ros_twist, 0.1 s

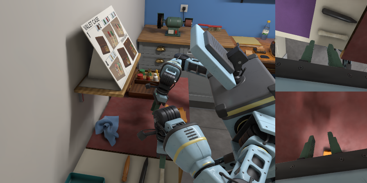R 489 -110 64, 29 15 -94, 28 -96 -7, 34. L 418 322 151, 0 1 -100, 0 -100 -1, 34. Base. Camera 430 918 818, 13 -84 -52, -99 -16 2

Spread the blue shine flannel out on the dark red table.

right_twist: {linear: {x: 0.214, y: 0.032, z: -0.058}, angular: {x: -0.07, y: -0.05, z: 0.00}}
right_gripper: {position: 0.034}
left_twist: {linear: {x: 0.000, y: 0.000, z: 0.000}, angular: {x: 0.00, y: 0.00, z: 0.00}}
left_gripper: {position: 0.034}
cmd_vel: {linear: {x: 0.000, y: 0.000}, angular: {z: 0.00}}
